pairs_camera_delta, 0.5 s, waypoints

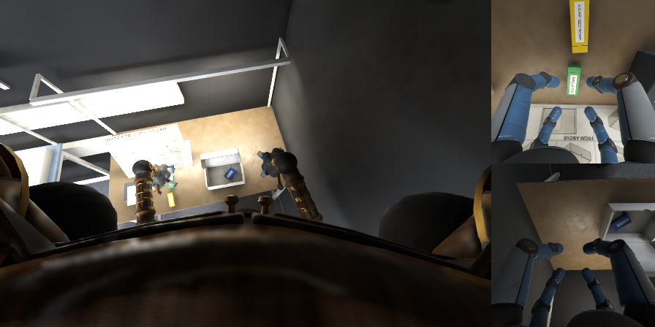R 126 -5 926, -6 -1 100, -81 -58 -6, 60, tips 0 -40 179, 40 0 179, 0 39 179, -39 0 179. L -482 92 1097, -3 24 97, -51 83 -23, 78, tips 0 49 179, 49 0 179, 0 -49 179, -49 0 179. Base. Head 2 69. Camera 1131, 0 -36 -93

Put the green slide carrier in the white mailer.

R: position x=+0 y=+0 z=+0 rotation rx=+0.0 ry=-0.1 rz=+0.0 grip=+1 thumb thumb_x=+0 thumb_y=+1 thumb_z=+0 index index_x=-1 index_y=+0 index_z=+0 middle middle_x=+0 middle_y=+0 middle_z=+0 ring ring_x=+0 ring_y=+0 ring_z=+0 | L: position x=+1 y=+23 z=+49 rotation rx=-0.2 ry=+1.2 rz=+4.3 grip=-1 thumb thumb_x=+0 thumb_y=+0 thumb_z=+0 index index_x=+0 index_y=+0 index_z=+0 middle middle_x=+0 middle_y=+0 middle_z=+0 ring ring_x=+0 ring_y=+0 ring_z=+0 | base forward=+0 left=+0 turn_left=+0.0 | head pan=-0.1 tilt=+0.0
